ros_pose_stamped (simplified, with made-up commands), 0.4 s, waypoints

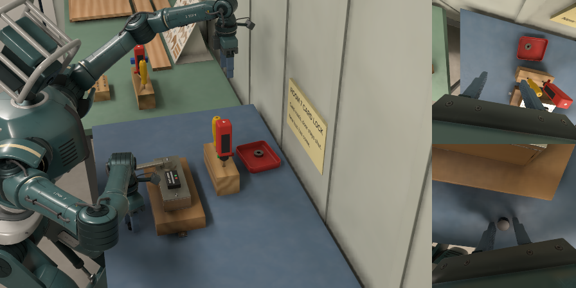R 292 -115 857, 1 0 -100, 63 -78 0, 37. L 550 334 1122, 0 0 -100, 28 -96 0, 70. Base. Camera 622 -1318 1932, -6 83 -55, 100 5 -2
right_pose: {position: {x: 0.2916, y: -0.1152, z: 0.8568}, orientation: {x: -0.943, y: -0.332, z: -0.004, w: 0.001}}
right_gripper: {position: 0.0367}
left_pose: {position: {x: 0.5505, y: 0.3344, z: 1.1221}, orientation: {x: 0.990, y: 0.143, z: 0.002, w: 0.002}}
left_gripper: {position: 0.0698}
base: {forward: 0.0000, left: 0.0000, turn_left: 0.000}

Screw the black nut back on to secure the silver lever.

right_pose: {position: {x: 0.2918, y: -0.1152, z: 0.8567}, orientation: {x: -0.943, y: -0.332, z: -0.004, w: 0.001}}
right_gripper: {position: 0.0002}
base: {forward: -0.0001, left: -0.0001, turn_left: 0.000}
